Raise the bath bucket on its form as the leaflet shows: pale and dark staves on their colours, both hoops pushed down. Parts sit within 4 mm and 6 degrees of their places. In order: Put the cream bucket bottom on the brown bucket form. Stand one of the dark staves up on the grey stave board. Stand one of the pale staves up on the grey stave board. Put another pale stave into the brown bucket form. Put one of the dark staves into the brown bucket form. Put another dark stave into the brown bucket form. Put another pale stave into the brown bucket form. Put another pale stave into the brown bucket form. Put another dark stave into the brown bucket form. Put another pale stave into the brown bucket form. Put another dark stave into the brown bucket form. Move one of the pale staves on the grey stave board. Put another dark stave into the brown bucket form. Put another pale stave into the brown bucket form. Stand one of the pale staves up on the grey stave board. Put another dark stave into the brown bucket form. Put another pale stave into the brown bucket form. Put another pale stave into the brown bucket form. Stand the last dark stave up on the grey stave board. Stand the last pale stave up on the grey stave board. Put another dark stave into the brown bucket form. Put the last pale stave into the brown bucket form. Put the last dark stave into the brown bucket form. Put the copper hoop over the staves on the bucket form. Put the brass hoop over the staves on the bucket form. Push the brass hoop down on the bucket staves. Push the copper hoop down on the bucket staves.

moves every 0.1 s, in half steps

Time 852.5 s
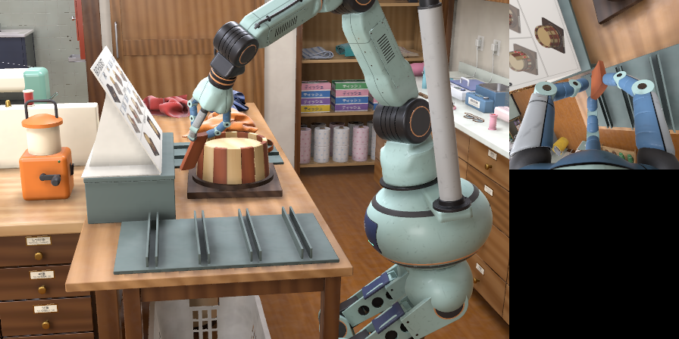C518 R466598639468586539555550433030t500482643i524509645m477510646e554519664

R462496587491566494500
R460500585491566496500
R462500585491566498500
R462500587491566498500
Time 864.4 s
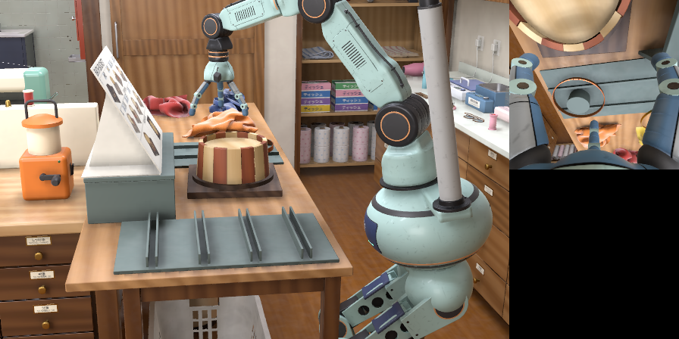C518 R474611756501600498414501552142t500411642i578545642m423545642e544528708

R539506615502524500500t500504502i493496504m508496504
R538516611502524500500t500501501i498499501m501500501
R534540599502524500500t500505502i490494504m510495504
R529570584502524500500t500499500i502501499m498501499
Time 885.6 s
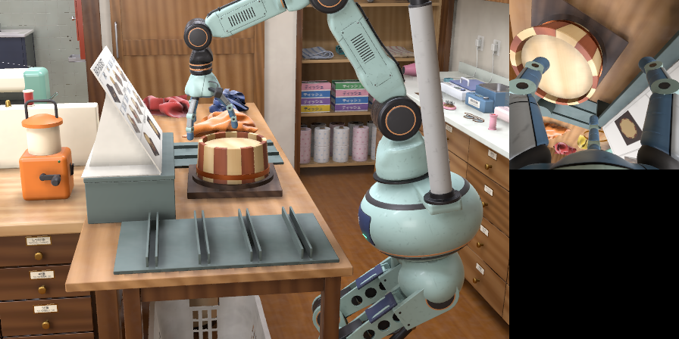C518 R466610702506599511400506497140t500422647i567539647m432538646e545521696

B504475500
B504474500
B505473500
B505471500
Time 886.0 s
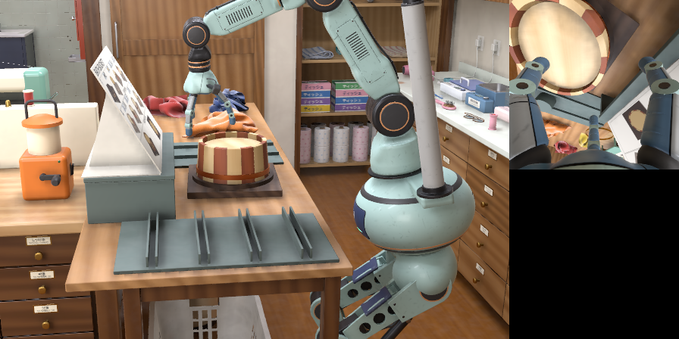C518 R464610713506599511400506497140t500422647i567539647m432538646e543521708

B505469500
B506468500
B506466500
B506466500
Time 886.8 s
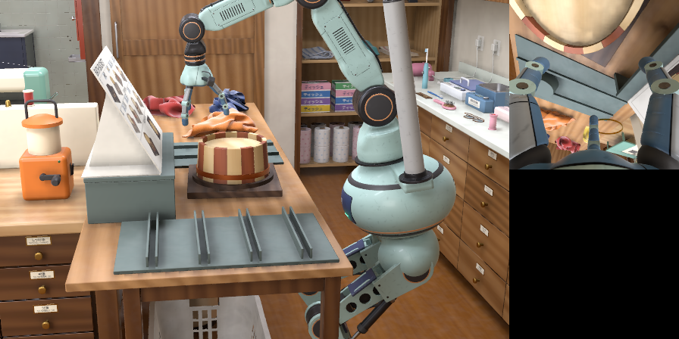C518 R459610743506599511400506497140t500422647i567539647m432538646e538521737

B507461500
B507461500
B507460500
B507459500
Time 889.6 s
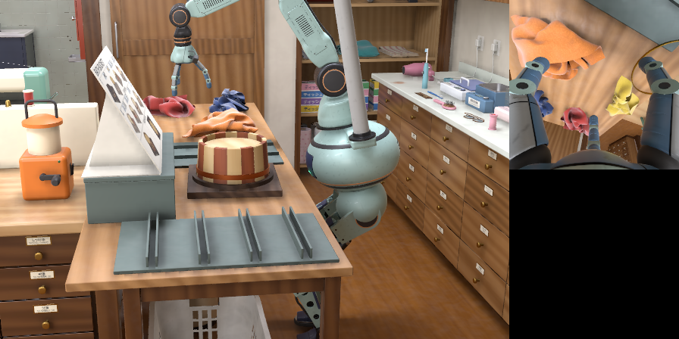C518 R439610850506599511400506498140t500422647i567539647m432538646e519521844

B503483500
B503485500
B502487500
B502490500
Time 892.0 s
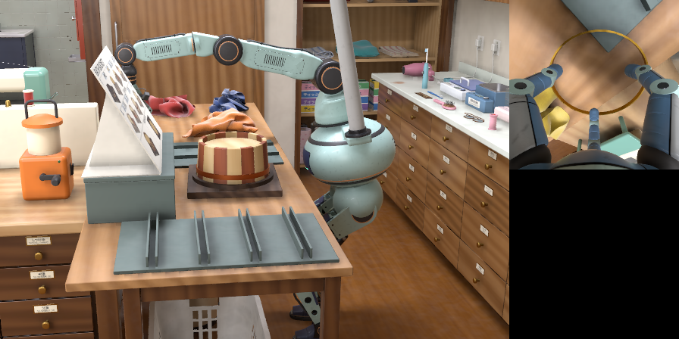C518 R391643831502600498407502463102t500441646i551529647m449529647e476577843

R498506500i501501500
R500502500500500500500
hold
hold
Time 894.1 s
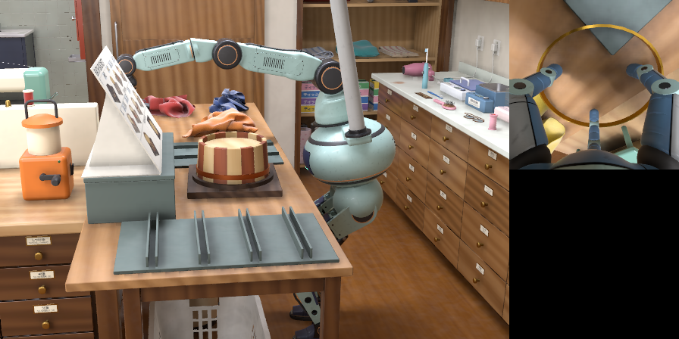C518 R390652832502600498407501463104t500440646i552530647m449530647e475580843

R500508500
R500508500
R500508500
R500506500
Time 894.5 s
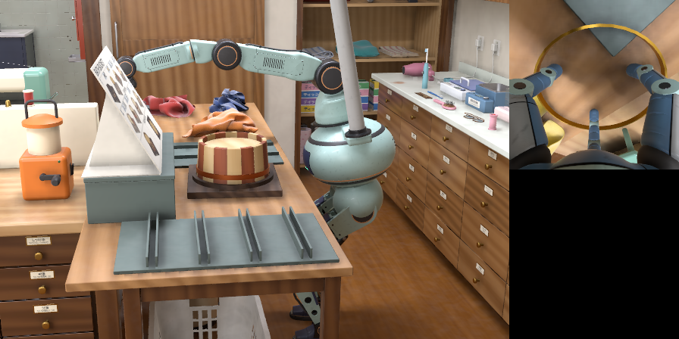C518 R390654832502600498407501463104t500440646i552530647m449530647e475580843

R500506500
R500500500
hold
hold
hold
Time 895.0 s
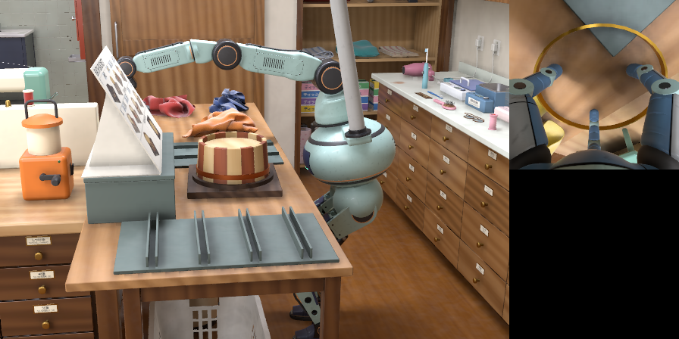C518 R390654832502600498407501463104t500440646i552530647m448530647e475580843

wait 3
Rt500494501i505503500m495503500
Rt500482501i515509500m485509500
Rt500485501i515508500m483510499
Rt500490499m486508498
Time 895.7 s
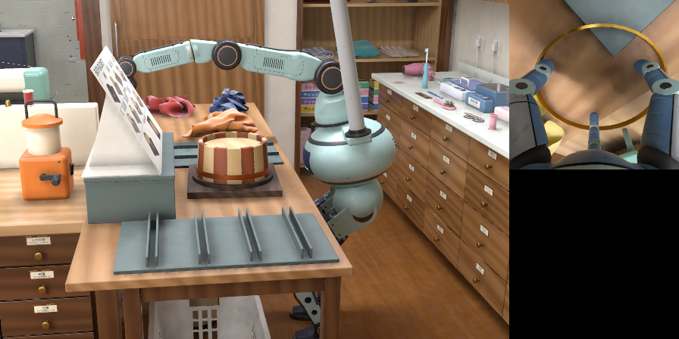C518 R390654832502600498407501463133t500426648i564537647m436537647e475580843

Rt500495499m496502499
R500498500t500495499
Rt500496499m502499501
R500500500t500499499
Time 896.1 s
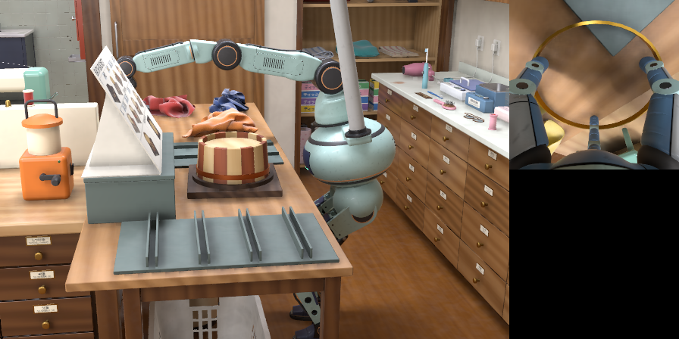C518 R390653832502600498407501463142t500421647i568539647m432540646e475580843

Rt500497499i502502500m498501500
Rt500496499
R500502500t500497500
hold
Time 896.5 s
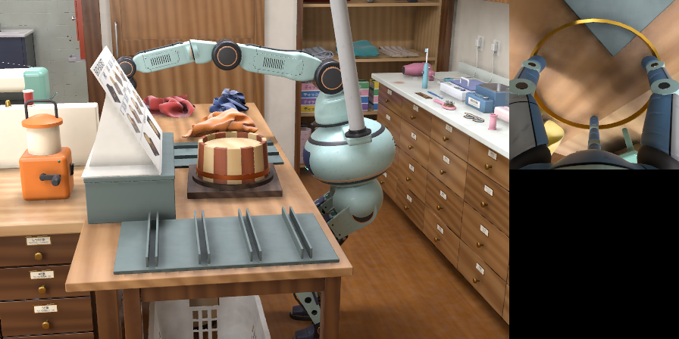C518 R390654832502600498407501463142t500418646i570541647m430541646e475581843

Rt500497499i503501499m498501499
hold
R500502500t500494497i505502498m495503498
R500504500t500494496i504502497
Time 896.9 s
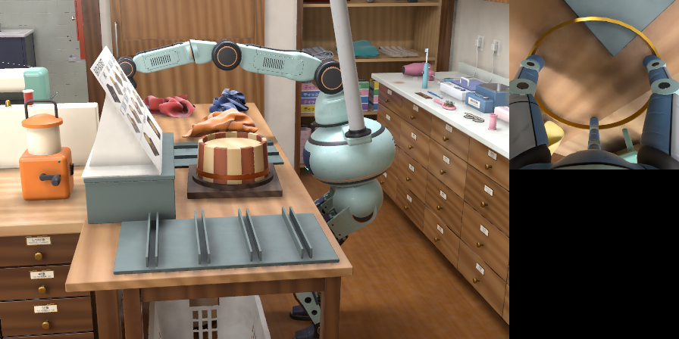C518 R390654832502600498407501463142t500415645i572541646m428542645e475581843

R500504500t500494496i504503497m497502498
R500504500t500494496i506504496m497502498
Rt500497499i505504497m498501499
R500504500t500496497i508505494m495503497
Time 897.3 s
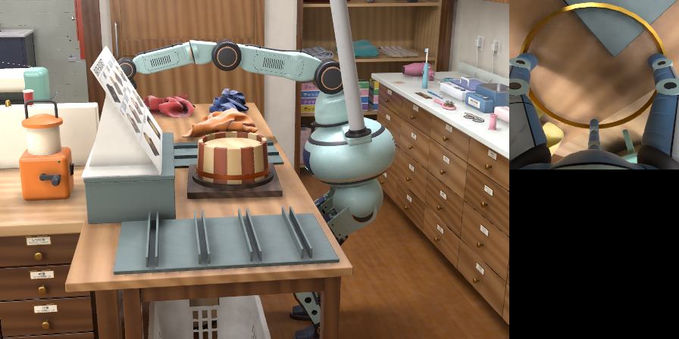C518 R390655832502600498407501463142t500409641i577544643m423544643e475581843

Rt500498498m496502497
R500504498t500496497i509505493m495503496
Ri507505494m496502497
R502502500t500498498m496502496
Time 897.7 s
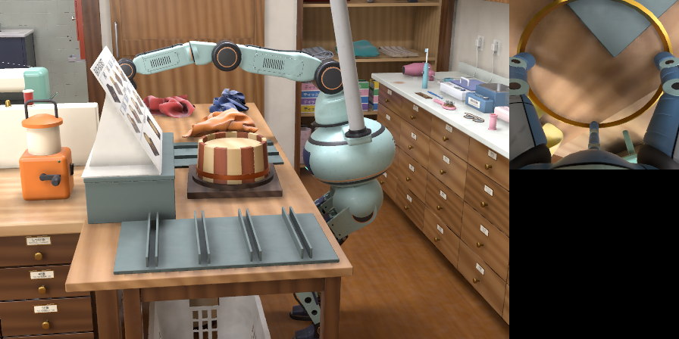C518 R390655832502600498407501463142t500408639i581546639m421546641e474582843

Ri507505494
R500502500t500498499m495502496
Rt500496499i505503497m498501499
Rt500502501i495497503m507496504
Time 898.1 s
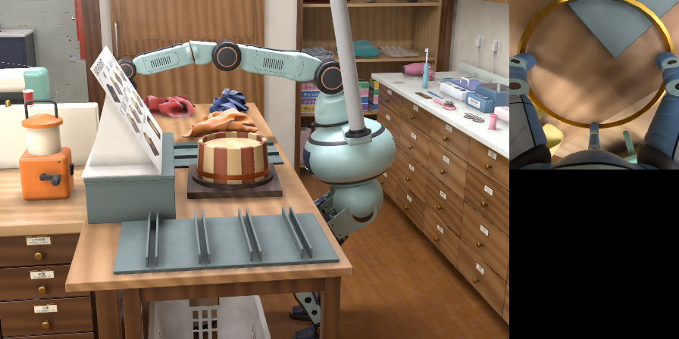C518 R390655832502600498407501463142t500409640i581547638m421546640e474581843

Rt500509504i485491508m516490508
Rt500512505i481489509m519489508
Rt500494498i506503498m493503497
Rm489506494
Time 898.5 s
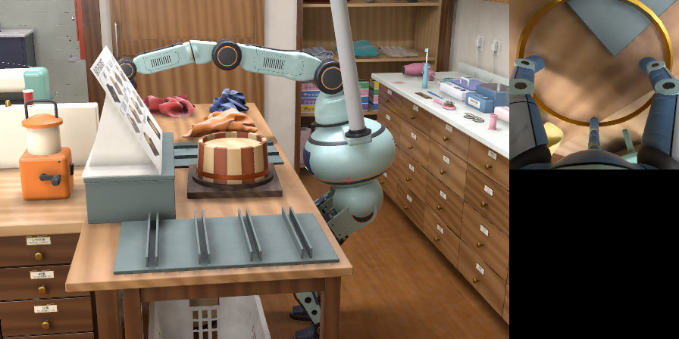C518 R390655832501600499407501463142t500416643i569540645m428542644e475581843

Ri515508492m486508492
Ri505503496m491505494
Rm494504496
Rt500497498i503502498m494504496
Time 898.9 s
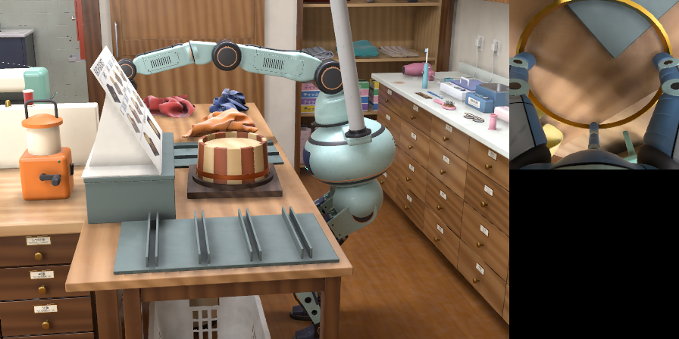C518 R390656831502600498407501463142t500408640i579546640m419546640e475581843

Rt500496498i504502498
R500496500i505502497m494504495
R500490500t500495497m493505495
R502480500i505503497
R504470501t500494497i506503497m493505495
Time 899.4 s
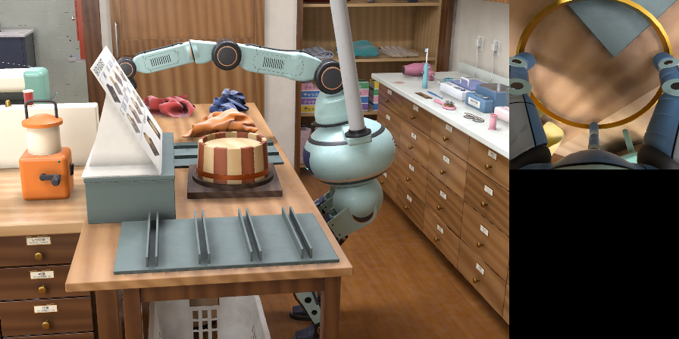C518 R390654832502600498407501463142t500408640i580546640m419546640e475580843

R508462500t500494496i506503496
R513458502t500493496i507504495m492505494
R513464502t500493496m492506494
R511472502t500492496i508504495
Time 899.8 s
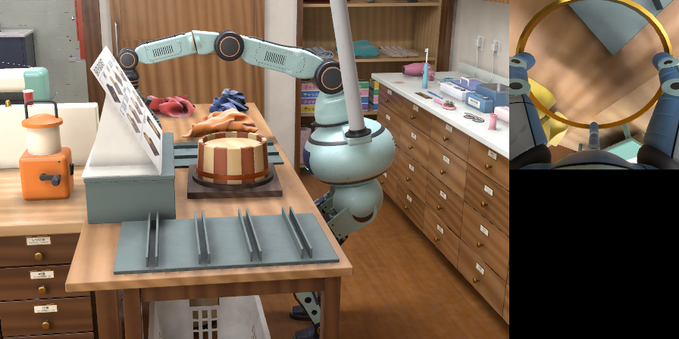C518 R393645832502600498407501463142t500408640i580546640m419546640e478570844

R506484501i508505495m491506494
Rt500492495i508505494m491507493
Rt500491495i509506494
Ri509506493m490507492
Rt500491494
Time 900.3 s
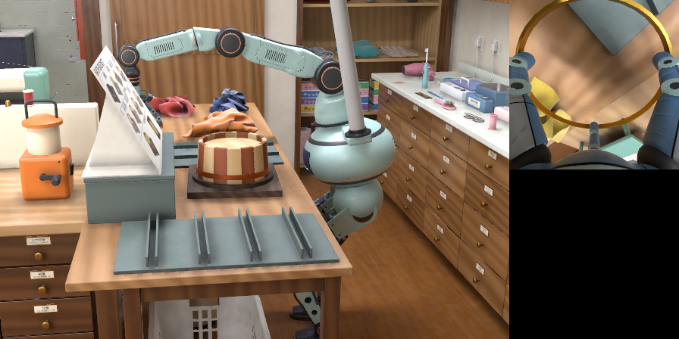C518 R393644832502600498407501463142t500407640i580545640m420546640e478570844

R508490500t500490494i509507493
R519480502i510507492m489508491
R532464496500498500500t500489494
R542450488500494500500t500489493i511508492m488508491
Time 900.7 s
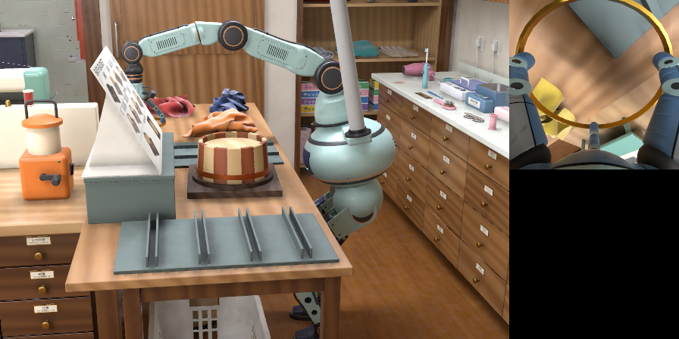C518 R397640832502600498407501462142t500407640i580545640m420546640e481562844

R547440468502486498500i511508492
R547432448502480498500i511509491m488509490
R547430438502478498500i512509491
R547428436502476498500t500488493i512509490m487509490
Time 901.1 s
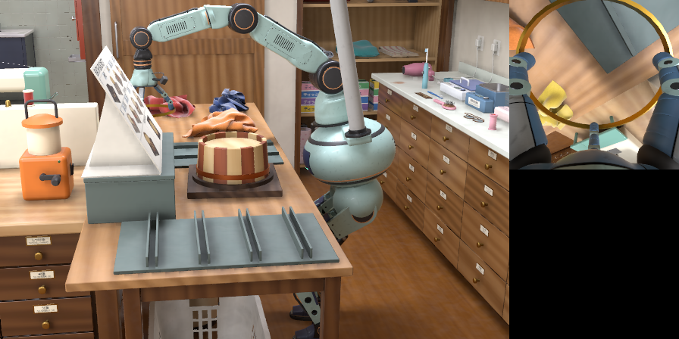C518 R407626822503600499413502451142t500408640i580546640m420547639e489548840

R547428436502476498500i513509490
R547430436502476498500
R549434435502476498500i513509489m486509489
R550442433502476498500i514509489
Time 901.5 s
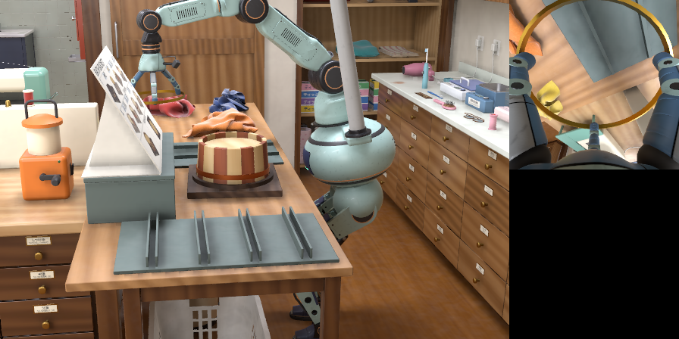C518 R417611808503600501424503436142t500408640i580546640m420547640e497540835

R554460424502476498500t500487492i514510488
R560482419502476498500i515510488
R561494415502476498500m485509488
R564498412502476498500m485510488
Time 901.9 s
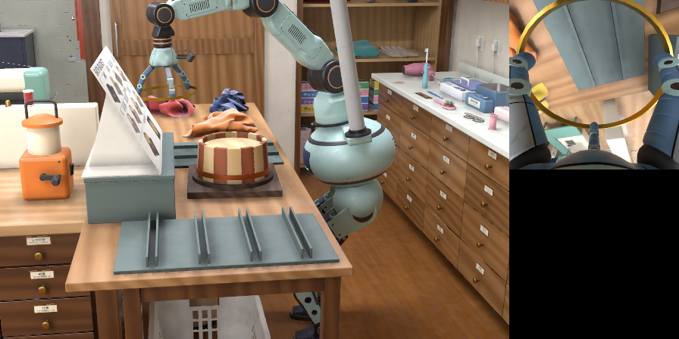C518 R430605791504600504437505423142t500408640i580546640m420547640e504535829

R564500412502476498500i516510487m485510487
R564500412502476498500t500487491m484510487
R564500412502476498500i516511486
R564500412502476498500t500486491i517511486
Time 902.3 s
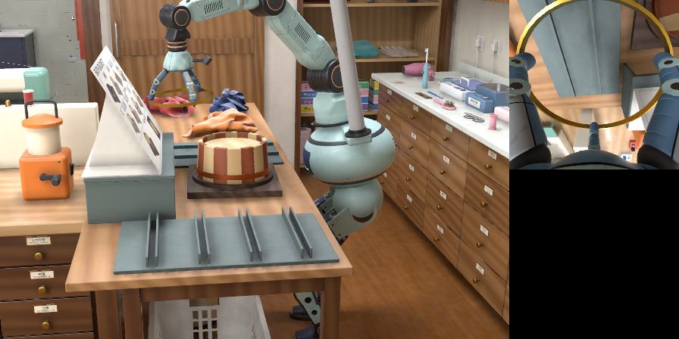C518 R444605772504600506452508413142t500408640i580546640m420547640e510534821

R562498412502476500500m483510487
R562500412502476500500i517511485m483510486
R564502412502476498500i518511485
R565502414502476498500
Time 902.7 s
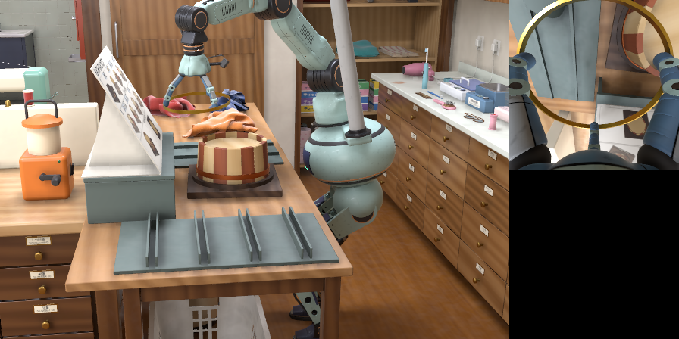C518 R458605752503600509469510405142t500408640i580546640m420547640e514536811

R565506414502476500500i518512485m482510485
R564510412500476500500
R564514410500476500500i519512484m481510484
R562514412502476500500
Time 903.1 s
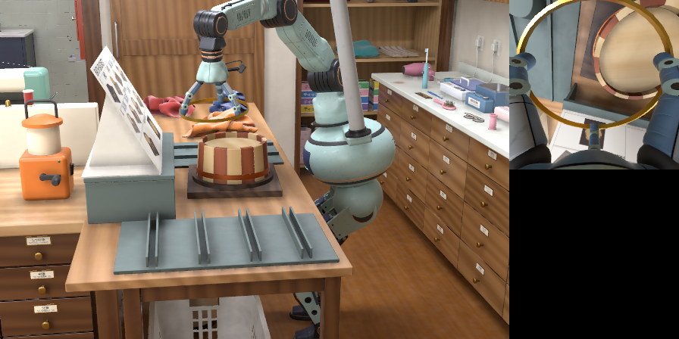C518 R471607734502599511486511402142t500408640i580546640m420547640e518541799

R563516416502476500500i520512483
R556516424500478500500
R539518448500486500500m481511484
R517520474500494500500i520513482m480511483
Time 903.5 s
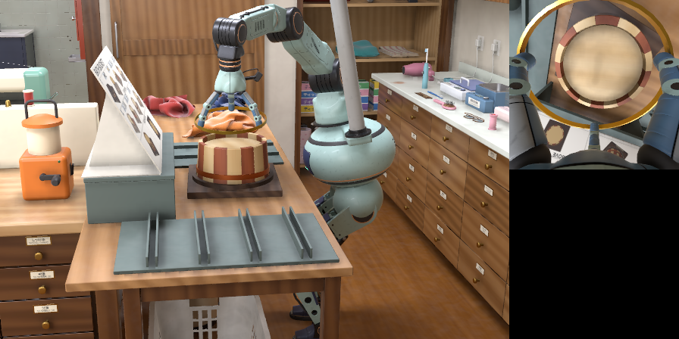C518 R483611718500599513502513401142t500408640i580547640m420547639e523551788

R505516493i521513482
R500510500
R500506500t500485491i521513481m479510483
hold
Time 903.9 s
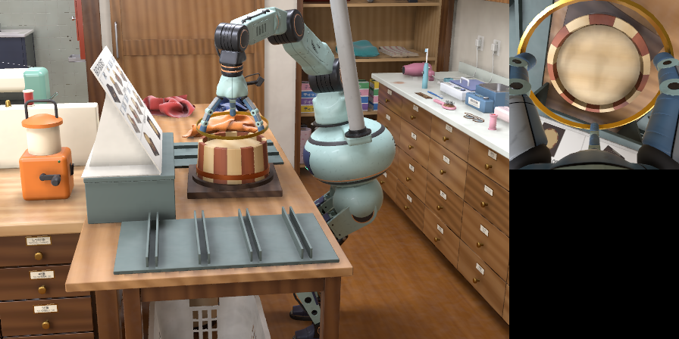C518 R484614717500599513502513401142t500409640i580547640m420547639e523552787

Rt500484491i522513480
Ri523513479m479510482
hold
Ri523513478
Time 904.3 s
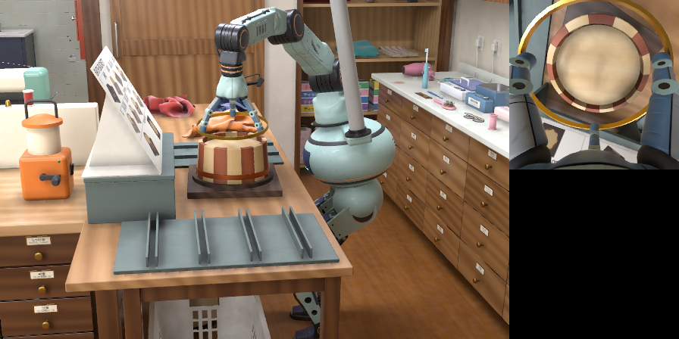C518 R484614717500599512502512401142t500409641i580547643m420547639e523552787

Ri524513476m478510482
Rt500484489i524513474
Ri525514472
Ri523512474m477510481
Rt500483489i520511476
Ri518509478
Rt500483489i515508480m476510481
Ri515508480
Rt500483489i516508479m477511480
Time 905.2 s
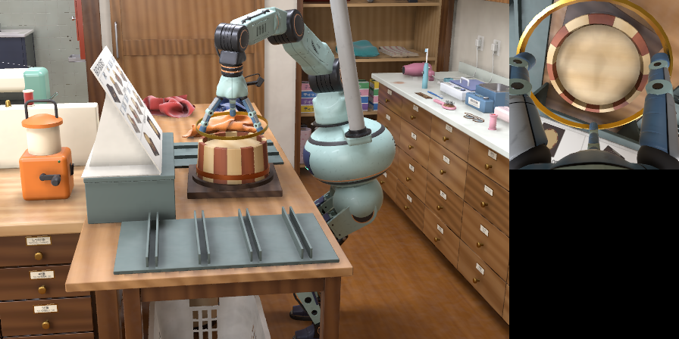C518 R484614717500599512502512401142t500408640i579547643m418546641e523552787

Ri517508479m477512478
Ri517508479m477513477
Ri517508478m477514475
Ri517508479m476515474
Rt500484488i517507479m476515472
Ri517507479m478514474
Ri517507479m480512476
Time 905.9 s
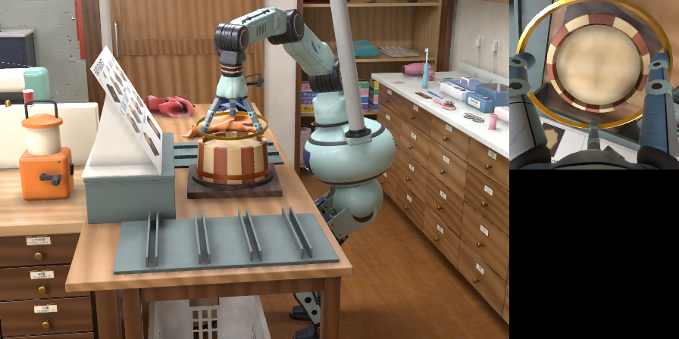C518 R484614717500599512502512401142t500408639i579546643m419545643e523552787

Ri517507479m482511478
Ri517507479m485510479
Rt500484490i517508479m486509480
Rt500485491i516508479m485510479
Ri516509480m484510479
Rt500486492i515509479m484510479
Ri515509479m484510478
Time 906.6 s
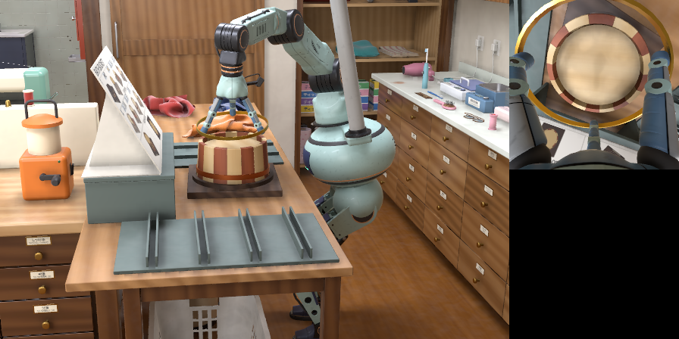C518 R484614717500599512502512401142t500407639i581545643m421545644e523552787

Ri515510479m484510478
Rt500487492i515510480m484510479
Ri515510480m484510479
Ri515509480m484510479
Ri515509479m484509479
Ri515509479m484509479
Ri515509479m484509479
Ri515509479m484509479
Ri515509479m484509479
Ri515509479m484509479
Ri515509479m484509479
Ri515509479m484509479
Ri515509479m484509479
Ri515509479m484509479
Rt500486491i515509479m484509479
Ri515509479m484509479
Ri515509479m484509479
R500502500i515509479m484509479
R500506502i515509479m484509479
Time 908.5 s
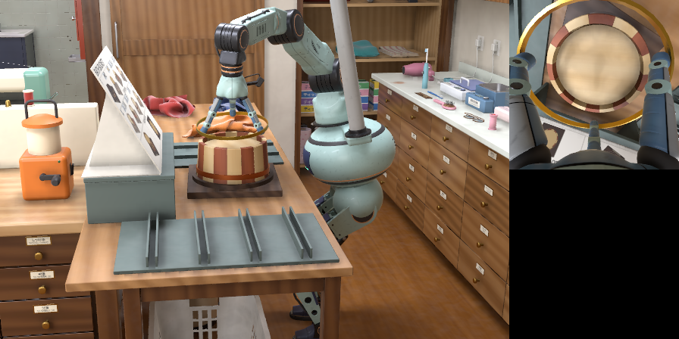C518 R484614717500599512502512401142t500408640i580546643m420546643e523552787

R500508502i515509479m484509479
R500508502i515509479m484509479
R500510502i515509479m484509479
R498510502t500485491i515509479m484509479
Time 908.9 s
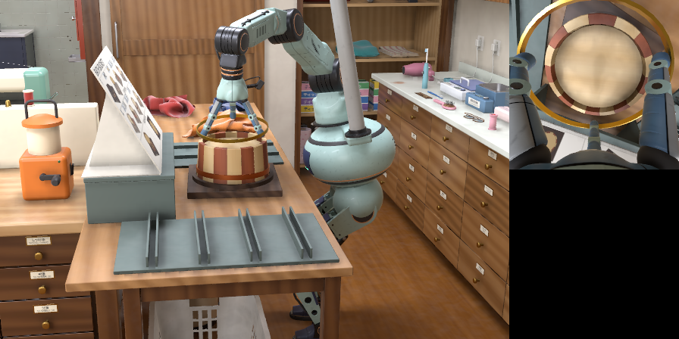C518 R484616717500599512502512401142t500408640i580546643m420546643e523551787

R498508502i515509479m484509479
R500508502i515509479m484509479
R500508502i515509479m484509479
R500508502i515509479m484509479
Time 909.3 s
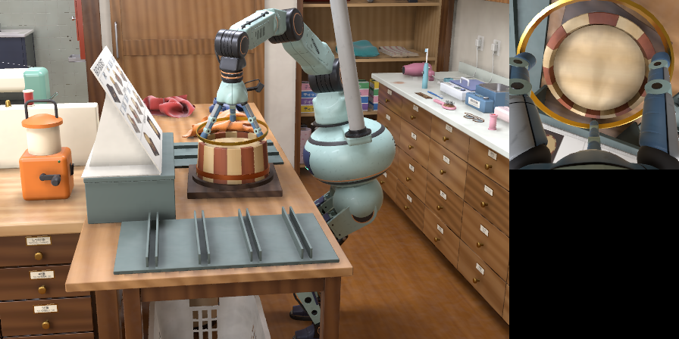C518 R484618718500599512502512401142t500408640i580546643m420546643e523551788

R500508500i515509479m484509479
R500506500t500485490i515509479m484509479
R500506500i515509479m484509479
R500504500i515509479m484509479
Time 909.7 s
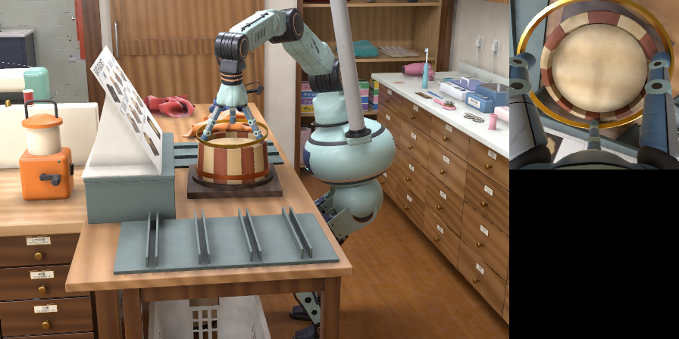C518 R484620718500599512502512401142t500408640i580546643m420546643e522551788

Ri515509479m484509479
Ri515509479m484509479
Ri515509479m484509479
Ri515509479m484509479
Ri515509479m484509479
Ri515509479m484509479
Ri515509479m484509479
Rt500505505i493496500m506496500
Rt500508506i490494503m509494503
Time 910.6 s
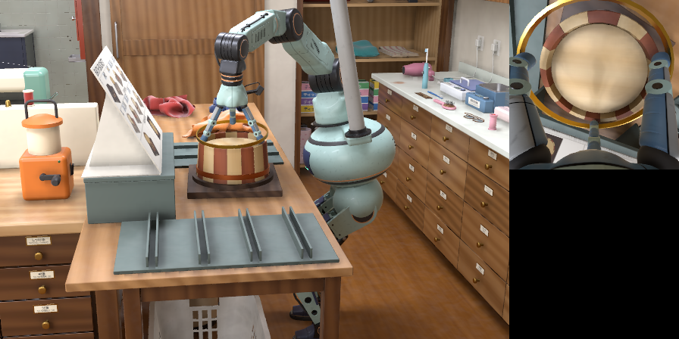C518 R484620718500599512502512401142t500408640i580546643m420546643e522551788

R500496500t500512506m510494503
R500492500t500508502i483490506m518490506
R500482500t500501500i498499501m502500501
R500472500t500498500m499501500
